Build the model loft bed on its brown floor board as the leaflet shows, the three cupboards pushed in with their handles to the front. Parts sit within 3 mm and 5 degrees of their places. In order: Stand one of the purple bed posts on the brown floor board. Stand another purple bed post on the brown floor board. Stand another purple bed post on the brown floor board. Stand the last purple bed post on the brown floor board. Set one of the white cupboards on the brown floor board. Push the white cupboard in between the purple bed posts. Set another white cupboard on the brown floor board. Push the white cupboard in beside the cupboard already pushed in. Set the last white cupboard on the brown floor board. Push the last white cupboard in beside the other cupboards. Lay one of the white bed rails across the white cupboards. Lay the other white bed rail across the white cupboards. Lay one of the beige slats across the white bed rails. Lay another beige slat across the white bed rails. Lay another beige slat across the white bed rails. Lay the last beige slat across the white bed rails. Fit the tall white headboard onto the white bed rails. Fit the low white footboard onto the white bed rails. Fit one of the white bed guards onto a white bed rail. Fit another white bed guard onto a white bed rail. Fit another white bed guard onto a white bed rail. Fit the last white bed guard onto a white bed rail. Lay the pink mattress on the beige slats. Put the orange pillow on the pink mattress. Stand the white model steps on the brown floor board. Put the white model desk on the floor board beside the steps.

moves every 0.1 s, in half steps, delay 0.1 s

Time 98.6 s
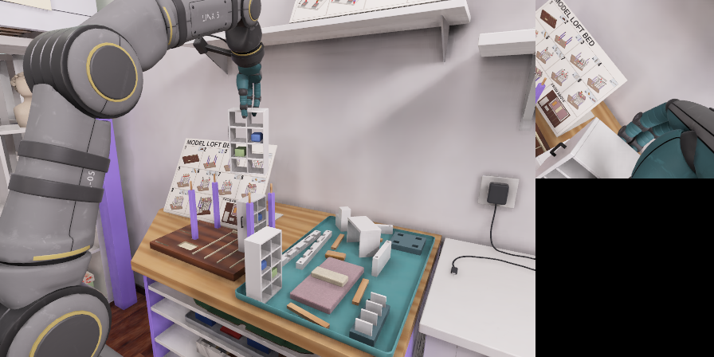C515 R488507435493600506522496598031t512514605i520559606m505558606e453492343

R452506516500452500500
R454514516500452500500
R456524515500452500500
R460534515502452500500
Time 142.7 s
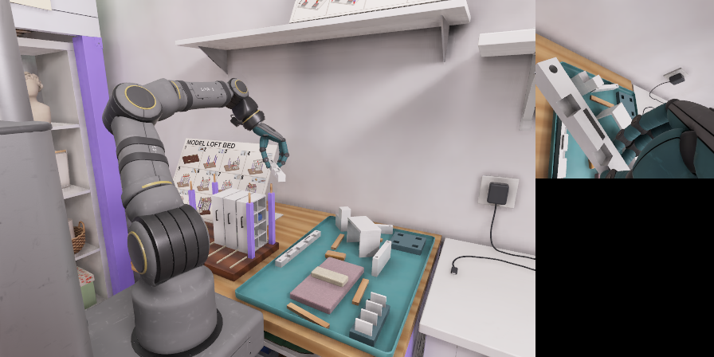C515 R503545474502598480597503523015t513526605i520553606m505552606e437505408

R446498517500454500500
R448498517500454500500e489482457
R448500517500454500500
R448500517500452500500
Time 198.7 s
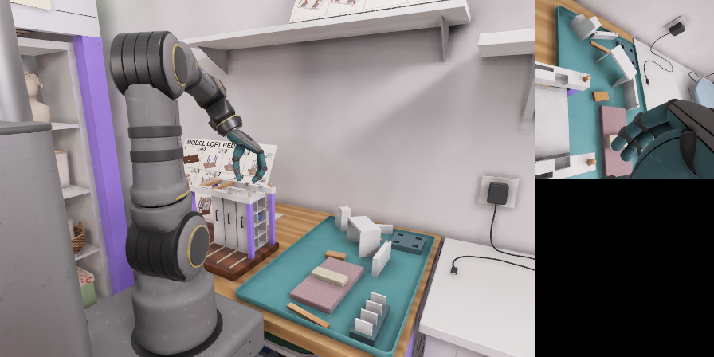C515 R487547446488597479599514506025t512521605i520558605m505558606e460488374

R517500481496544503500
R517500479496548503500
R517500479496548503500
R519500477497548505500
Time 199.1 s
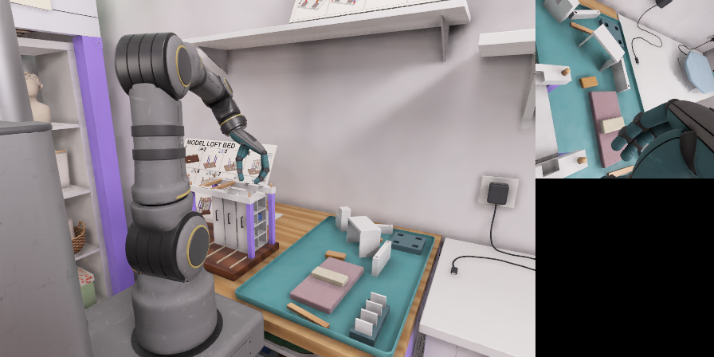C515 R489547443482596481597515482025t512521605i520558605m505558606e461488377

R519500479497548505500
R519502477497548505500
R517502477495548505500
R516504475495548505500
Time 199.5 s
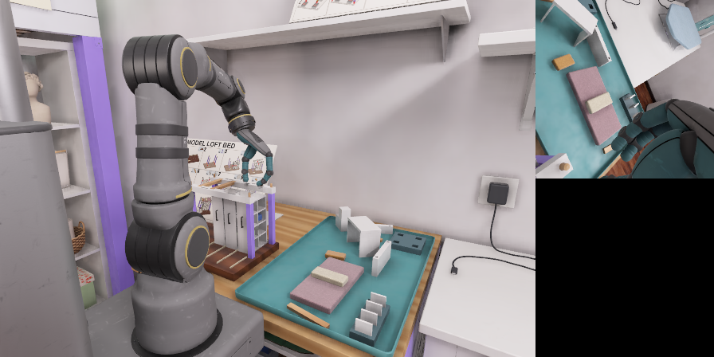C515 R492547439474596486588517455025t512521605i520558605m505558606e463489379

R518506475497548505500
R520508472499548504500
R520510472499548504500
R522512470497548507500
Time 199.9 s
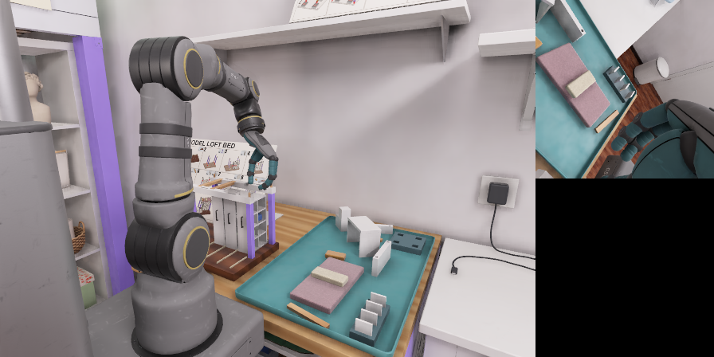C515 R494549435469595493571518432025t512521605i520558605m505558606e464489381

R522514470497548507500
R521516468499548504500
R521520468499548504500
R523522466499548504500
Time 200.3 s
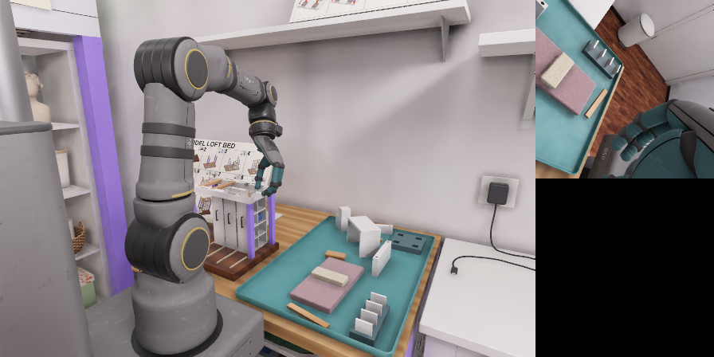C515 R498551430465594501548519414025t512521605i520558605m505558606e466489381

R524526464499548506500
R526530461501548504500
R526534459501548504500
R526538457503548504500
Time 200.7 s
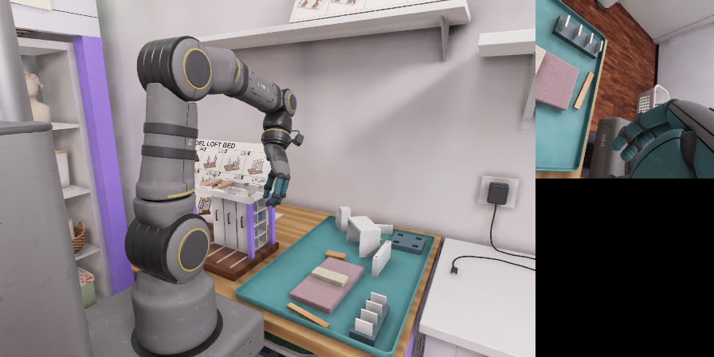C515 R502556424464592511521520404025t512521605i520558605m505558606e467489380

R527542455503548506500
R529546455503548504500
R531550452503548504500
R530552450503548504500
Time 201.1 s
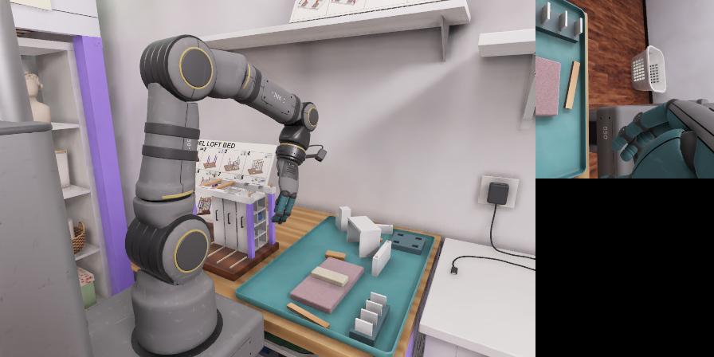C515 R506563417466591523492522403025t512521605i520558605m505558606e469489379

R530554450503548504500
R528552451503548504500
R528552451503548504500
R528552451505548503500
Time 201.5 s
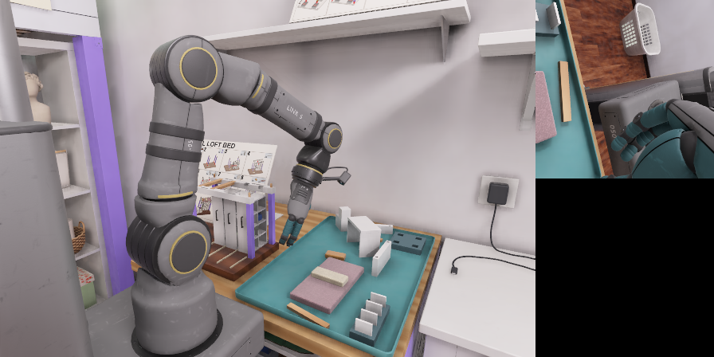C515 R511571410471590532468523408025t512521605i520558605m505558606e471489379

R530554450505548503500
R531554452505548503500
R529556453503548504500
R527558455503546504500
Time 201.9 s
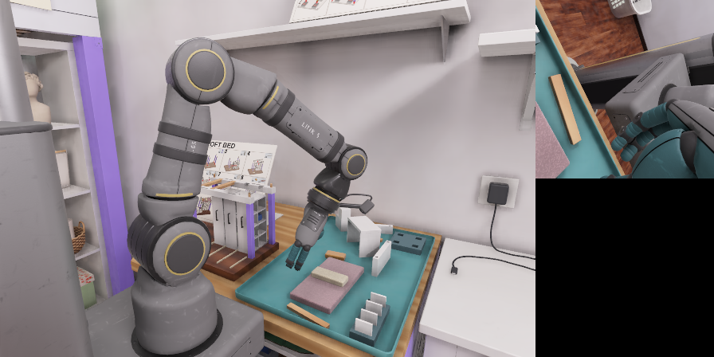C515 R517582401481588543440524424025t512521605i520558605m505558606e478491381

R521560464502536502500
R516560475500524502500
R508542487500514500500
R505522493
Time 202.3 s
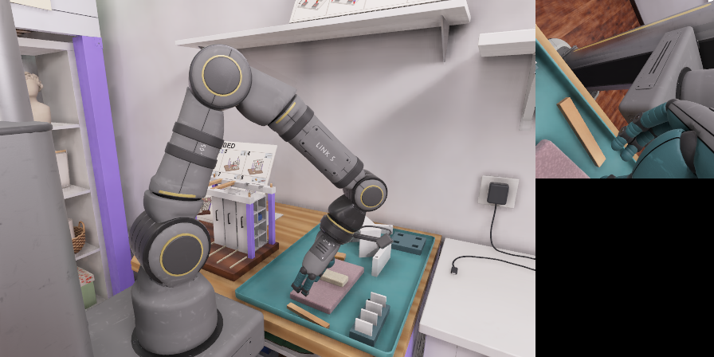C515 R520592395488588547425523438025t512521605i520558605m505558606e484494383

hold
hold
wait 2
R500500502
R498500502
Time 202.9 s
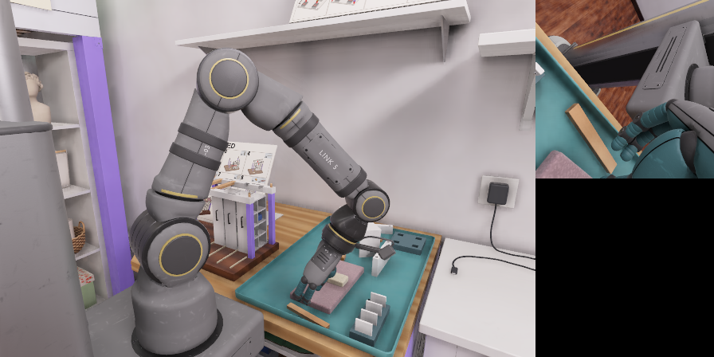C515 R521593394490588547424524439025t512521605i520558605m505558606e485494383

hold
hold
R500500502
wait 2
R502516500
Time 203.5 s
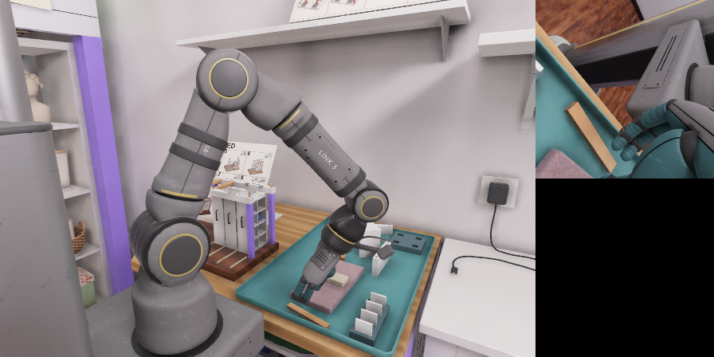C515 R520594395490588547424524439025t512521605i520558605m505558606e485494383

R502532500
R502536500
R500530502
R491518509500500500500
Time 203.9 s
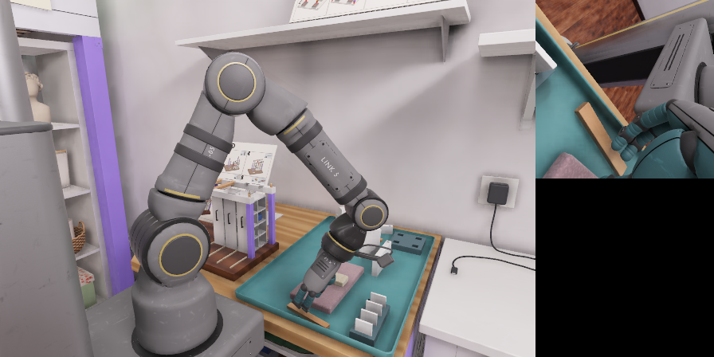C515 R520598395489588547424523439025t512521605i520558605m505558606e487495385

R483508519
R476502528
R473502531
R473502533i501503501
